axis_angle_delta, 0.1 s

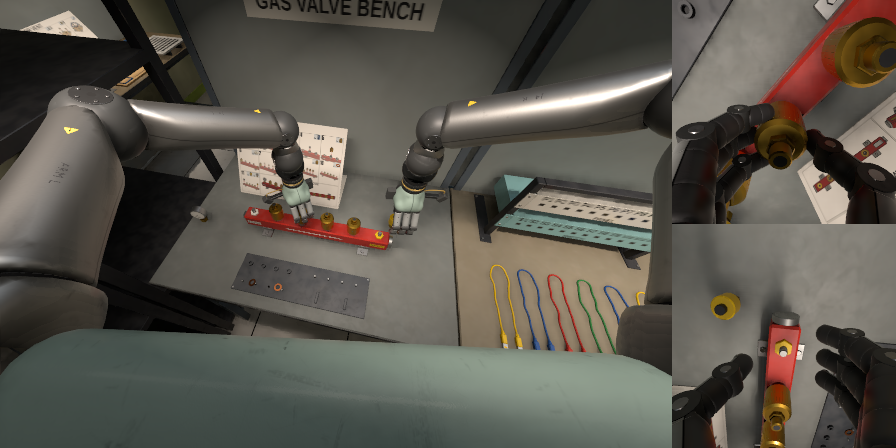R 517 -166 178, -1 1 -100, -100 -2 1, 56, tips 0 -37 145, 23 36 147, 0 36 147, -23 36 147. L 568 141 127, 0 -1 -100, 89 45 0, 37, tips 0 25 144, 23 -17 145, 0 -29 147, -23 -16 145. Base. Head 2 57. Camera 126 3 748, 54 2 -84, 4 -100 0

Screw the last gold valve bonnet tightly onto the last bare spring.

right position: 0.0 0.0 0.0; rotation: -0.81 0.59 0.05 0.1; gripper: 5.6; thumb: 0.0 -0.1 0.0; index: 0.0 0.0 -0.1; middle: 0.0 0.0 0.0; ring: 0.0 0.0 0.0
left position: 0.0 0.0 0.0; rotation: 0.01 -0.02 -1.00 25.0; gripper: 2.2; thumb: 0.0 -2.4 -0.9; index: 0.0 0.7 -0.2; middle: 0.0 2.5 -0.7; ring: 0.0 0.9 -0.3
base: 0.0 0.0 0.0
